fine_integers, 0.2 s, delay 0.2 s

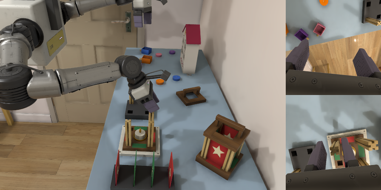R 585 -417 149, 52 0 -86, -1 -100 0, 34. L 529 -1 323, 6 -13 -99, -36 -93 10, 94. Base. Camera 571 -1062 617, -3 83 -55, 100 5 1
58550,-41682,14870,30260,-150,8437,3399,52878,-69,32279,29675,-5514,1271,9400,0,0,0

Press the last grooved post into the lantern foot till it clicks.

56722,-37934,17602,30292,-148,8304,3399,52883,-64,32262,29678,-5511,1268,9400,-13,0,0
